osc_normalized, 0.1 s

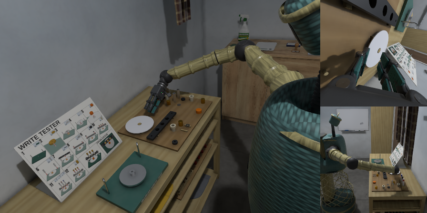R 846 -300 73, 10 82 -57, 7 57 82, 33. Base. Camera 105 595 794, 51 -68 -53, -84 -52 -13

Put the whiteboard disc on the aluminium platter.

[-0.001, -0.003, -0.002, 0.000, 0.000, 0.005, 0.42, 0.000, 0.000, 0.000]
